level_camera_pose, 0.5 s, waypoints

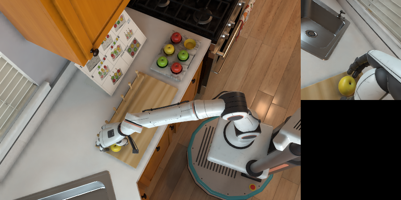R -294 1405 286, 0 100 -1, -99 0 -15, 68, tips 21 22 177, 34 111 178, 9 111 178, -14 57 94, -30 55 84. Base. Camera 1460, -8 93 35, 100 8 0
R427851322500600499401500485068t500500500i500500500m500500500r500500500l500500500 B500500500

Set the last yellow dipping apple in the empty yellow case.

R427852321500600499401500483051t500506500i499495500m499495500l500500499
